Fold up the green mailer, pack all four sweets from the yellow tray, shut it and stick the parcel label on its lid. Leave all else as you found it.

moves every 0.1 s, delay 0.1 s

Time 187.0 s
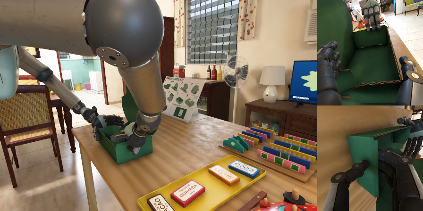C515 R474584418459567562462426555010t500489643i523517647m500517648r477517647e497490312 L443583459568510427428532438126t500573645i523428647m500429647r477429646e339516515

R498502498t500503499i500497499m500497499r500497499 Lr500512504
R497500498t500499500i500501500m500501500r500501500
R496497498501500502500
R497493498502500502500t500499500
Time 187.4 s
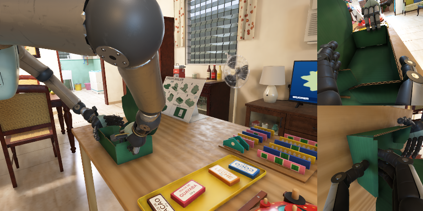C515 R474583418459567562463426556012t500488644i523519648m500518648r477518648e497490311 L443583459567510427428532438126t500573645i523428647m500429647r477429646e339516515

R498491498503500502500 Lt500501500
R500490498503500502500 Lt500501500
R502493497503500502500t500501499 Lt500500501
R504496495502500502500i500498500 Lt500499500
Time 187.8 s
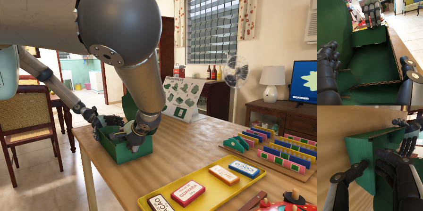C515 R473580417457564564465423553013t500487644i523519647m500518648r477518648e495490308 L443583459567511427428532438126t500574645i523428647m500429647r477428646e339516515

R503499495t500499500r500499499
Rt500497501i500498499m500498499r500498499
R500500500501500500500t500496501i500498499
Rt500496501m500498499 Lt500499501r500512505
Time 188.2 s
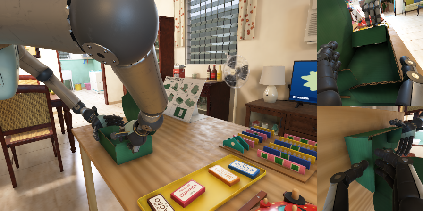C515 R474579416456562565466421552013t500486644i523517647m500518647r477517647e495490307 L443583459568510427428532438126t500574645i523428647m500429647r477428646e339516515

Rt500497501r500499500
hold
Rm500499500 Lr500514504
R501501500499500500500
R501503499497500499500
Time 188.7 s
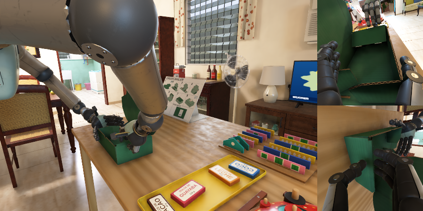C515 R474579416457562566466421551015t500483645i523516647m500516647r477516647e495490307 L443583459568510427428532438126t500574645i523428647m500429647r477428647e339516515

R501505499497500498500 Lr500514504
R500506499
R500507500
R499508500r500499500
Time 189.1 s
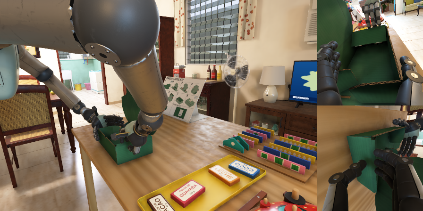C515 R475581416457564564465423553015t500483645i523516647m500517647r477517647e495490308 L443583460568510427428532438126t500574645i523428647m500429647r477428647e339516515

R499510500 Lr500513503
R499513500m500497499r500497499
R499514500i500496499r500496499
R498515500i500494500m500494499r500494499
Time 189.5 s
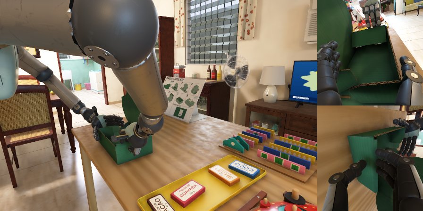C515 R475582416457563565465422552019t500483645i523520647m500520647r477520647e495491308 L443583459568511427428532438126t500574645i523428647m500429647r477429646e339516515

R498515500i500492499m500492498r500492498
Ri500491499m500491498r500491498 Lt500499500
Ri500489498m500489498r500489498 Lr500513504
Ri500488498m500488498r500488498
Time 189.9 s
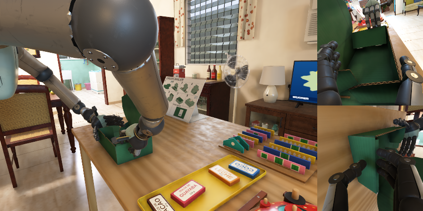C515 R475582416457562566465421551020t500483645i523521648m500521647r477521647e495491308 L443583459568511427428532438126t500573645i523428647m500429647r477429646e339516515

Ri500487498m500488498r500487498
Ri500487497m500487497r500487497
Ri500486497m500487497r500487497
R499514499m500487497r500487497
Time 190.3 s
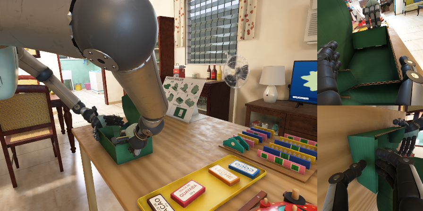C515 R475582416457562566465421551018t500483645i523519647m500519647r477519647e495491308 L442583459568511427428532438126t500573645i523428647m500429647r477429646e339516515

R499511498495501498500t500496500i500490497m500490497r500490497
R500505497493501497500m500491497
R500499497490500495500
R500494498486500492500i500492497r500492497 Lr500513505
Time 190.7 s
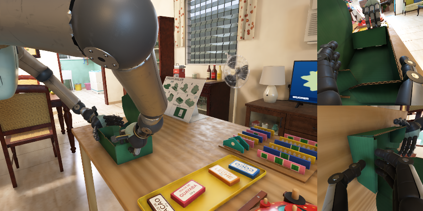C515 R475581416458566563463424554019t500481645i523517647m500517647r477517647e496489309 L442583459568510427428532438126t500573645i523428647m500429647r477429646e339516515

R500493498482500489500m500494497r500494497e510479521
R500493498479500486500i500496498m500496498r500496498
R500494498476500484500i500500499m500500499r500498498 Lr500513504
R500495500476500483500i500502500m500502500r500502500
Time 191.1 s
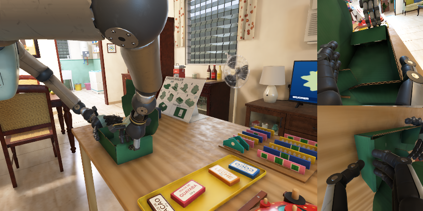C515 R475579415471586543453449572015t500479645i523512645m500512644r477512645e500481321 L443583459568510427428532438126t500573645i523428647m500429647r477428647e339516515

R500496502479500485500i500506502m500506502r500506502
R499498502482500488500i500506502m500506502r500507502
R499500501487500491500i500505502m500505502r500505502
R499503501r500503501
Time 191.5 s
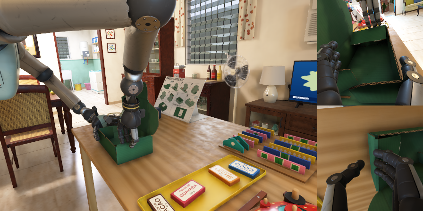C515 R475578415490598515446482582019t500479645i523516646m500516646r477516646e503474342 L443583460568510427428532438126t500573645i523428647m500429647r477429647e339516515

R499507500498500498500i500503501m500503501r500503501
R500510500i500504501m500504501r500504501e499503510
R500513500499500500500r500504502 Lr500513503
R500515500i500505502m500505502r500505502
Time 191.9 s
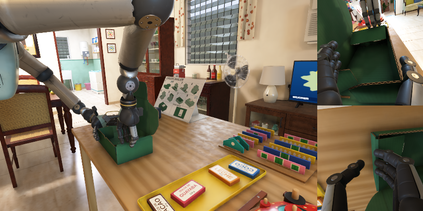C515 R475578415493599513445485582019t500479645i523516645m500516645r477516645e503473345 L442583459568510427428532438126t500573645i523428647m500429647r477429647e339516515

R500516499i500506503m500506503r500506503 Lr500510502
R500517499498500500500i500506503r500506503 Lr500504501
R499515500i500507503m500506503r500507503 Lr500499500
Rm500508503 Lr500496499
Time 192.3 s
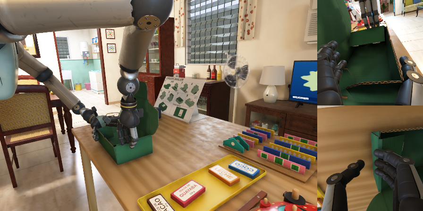C515 R476579415492599513445485582018t500479645i523516645m500516645r477515645e503475345 L442583458567511426427530438126t500573645i523428647m500429647r477440650e339516515

Ri500503501m500504501r500507502 Lt500500501r500494499
Ri500498499m500499499 Lt500501500r500493498
Ri500497499m500497499r500503501 Lr500493498
Lr500495498
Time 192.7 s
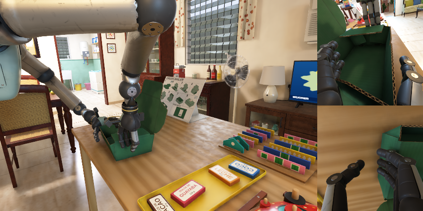C515 R475583416492599511445486583024t500479645i523521647m500521647r477523648e503476346 L442585460567511427427527437126t500574645i523428647m500429647r477433648e339517515

Rr500500501
R500500498r500497499 Lt500499500
R499499498m500499500r500496498 Lr500499500
Rr500496498
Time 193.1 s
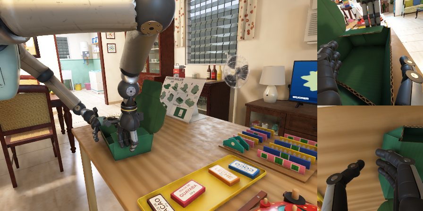C515 R475583415492599511445486582023t500479645i523520647m500520647r477522648e503476346 L442585460567511426427526437126t500573645i523428647m500429647r477429647e339517515

hold
Lt500501500
L499499499t500502500i500499500m500498500r500499500
L497493501t500506498i500495498m500494498r500495498
L495486504t500508496i500492496m500491496r500492496
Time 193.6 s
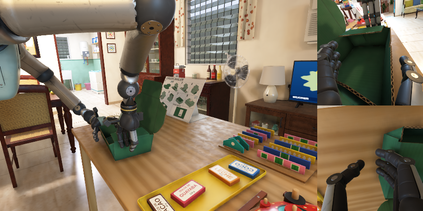C515 R475582415492599511445486582022t500479645i523520647m500519647r477519647e503476346 L442585459567511426427526437126t500574645i523428646m500428647r477428646e338516515

L494479507t500511494i500489494m500490494r500489494
L495475510500501500500t500512492i500488493m500489493r500488493
L497480518501509498500t500513491i500488492m500488492r500488492
R500500499 L500487526502515497500t500513491i500488492m500487492r500488492
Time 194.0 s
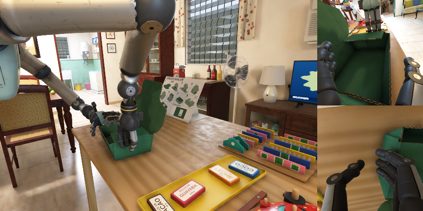C515 R475582415492599511445486582022t500479645i523520647m500519647r477519647e503476346 L439576464565511425425527439126t500584639i523416640m500417640r477416640e335509518

L506497524501511497500m500491494
L510504517501505498500
L509509508
L507511503
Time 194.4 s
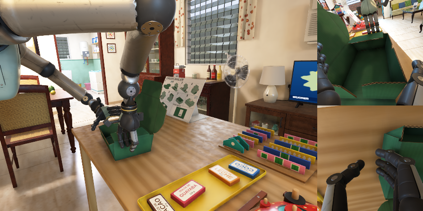C515 R475583415492599511445486582022t500479645i523520647m500519647r477519647e503476346 L442576473555510417419531450126t500595632i523406634m500406634r477406634e343510518

L503513499
L502512498
L500512498
L500509497
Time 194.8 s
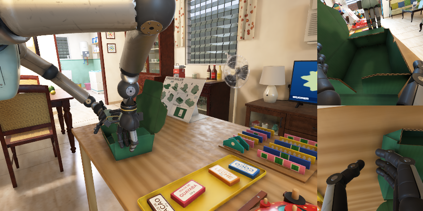C515 R475582415492599511445486582022t500479645i523520647m500519647r477519647e503476346 L444581473555510417419531450126t500596632i523406634m500406634r477406633e346513517

L499507498
hold
L498503499
L498503499
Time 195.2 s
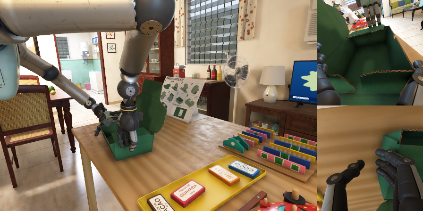C515 R475582415492599511445486582022t500479645i523520647m500519647r477519647e503476346 L444582473555511417420533451126t500596632i523406634m500406634r477405633e346514517

Lt500496503i500502501m500502501r500502501
L498505500t500492506i500506504m500506504r500506504
L498507501498501502500t500489508i500509507m500509507r500509507
L498507501498501503500t500499501i500511508m500511508r500512509
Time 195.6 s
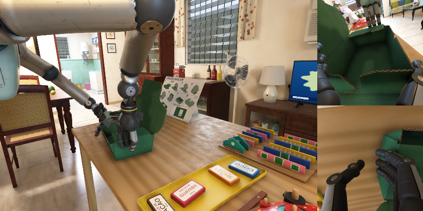C515 R475582415492599511445486582022t500479645i523520647m500519647r477519647e503476346 L444583473555510417420534451126t500592634i523409636m500409636r477406634e347514516

L499507501t500501499i500512508m500512508r500511508
L499506501497500505500i500512507m500512507r500507504
L498507502i500511505m500511505r500508504
Li500505503m500505503r500510506
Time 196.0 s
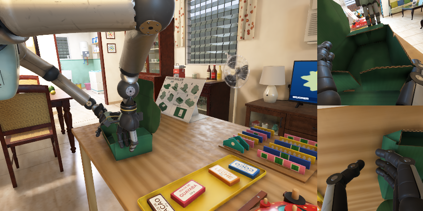C515 R475582415492599511445486582022t500479645i523520647m500519647r477519647e503476346 L444583474555510417420534452126t500591635i523422645m500422645r477413639e347515516

L499507501496500506500i500504501m500504501r500513507
L499507501496500507500r500514507
L499507502496500507500t500491505i500506502m500506502r500504501
L499507502496499507500t500482509i500511503m500511503r500506502
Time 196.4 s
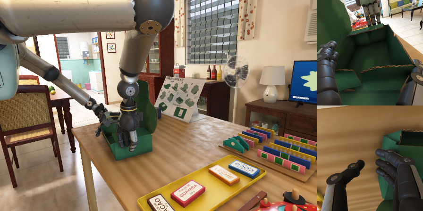C515 R475582415492599511445486582022t500479645i523520647m500519647r477519647e503476346 L444583474554511417419534452126t500592635i523428647m500428646r477422644e348515516

L500507502496499507500t500475511i500515504m500515504r500509503
Lt500483508i500510502m500510502r500508503
Lt500492504i500503500m500503500r500508503
Lt500498502i500500499m500500499r500507504
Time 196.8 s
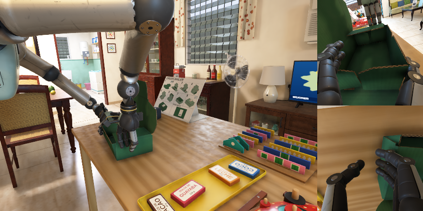C515 R475582415492599511445486582022t500479645i523520647m500519647r477518646e503476346 L444583475555511417419533451114t500573644i523441650m500441650r477422644e348515516

Lt500499502i500501498m500502498r500510505
Rr500501500 Lt500498502i500502498
Lt500495502i500503498m500503498r500512504
L498507500496500507500t500494503i500503499m500503499r500513504
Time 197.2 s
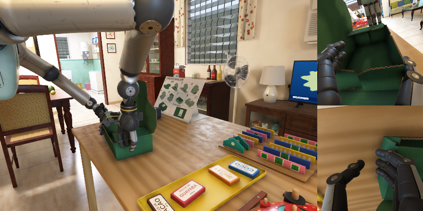C515 R475582415492599511445486582022t500479645i523520647m500519647r477518646e503476346 L444583475555511417419533451114t500575645i523443648m500443648r477422644e348515516

Lt500497501i500501499m500501499r500511503
hold
Rr500502501 Lt500501500m500498500r500509503
R500500500 Li500499500
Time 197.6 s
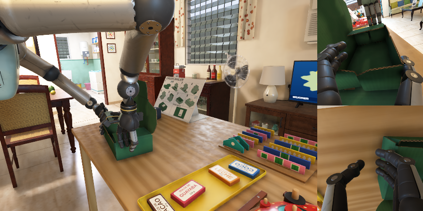C515 R475582415492599511445486582022t500479645i523520647m500519647r477518646e503476346 L444583475554511417419533451110t500573646i523444647m500445647r477424644e348515516

R500498498502502501500t500499501i500501500m500501500r500503501 Lt500502500i500498500m500498500r500508503
R500491494507508504500t500499500r500503500 L499508500t500501500
R499485492512512507500r500501500 L500508500
R498483497516508510500 L501508500
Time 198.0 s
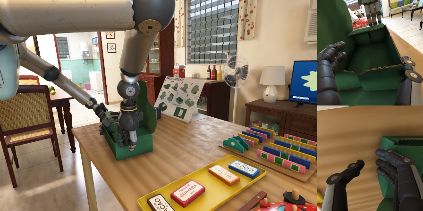C515 R475580414490598519452478585023t500479645i523520647m500520647r477521647e503476334 L444583475554510417419533451116t500577645i523443647m500443647r477424644e348515516

R495485507518502510500r500499500 L501509500
R492491518517500509500 L501509501
R489499523515500508500e497512487 Lt500499500
R490508521511500506500 Lr500507502e505503498
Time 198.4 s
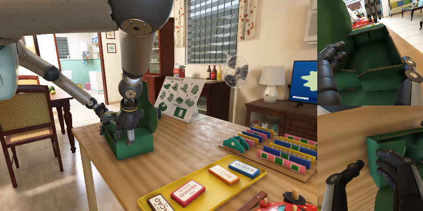C515 R472574418479588543461452578024t500478645i523520647m500520647r477520647e500481321 L445583475554511417419533451116t500577644i523443647m500443647r477425644e349515516

R492512516508500504500
R496513509
R498512503
R499509501499500500500
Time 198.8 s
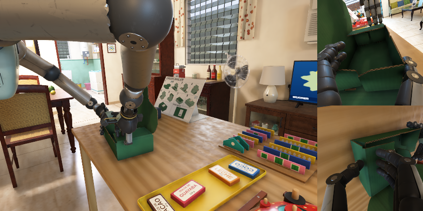C515 R469579424475582551463443573024t500478645i523520647m500520647r477520647e500486322 L445583475554511417419533451117t500577644i523443647m500443647r477426644e349515516

R500507501498500499500
R500507501497500498500
R499507501495500498500
R499507502493500497500i500499500
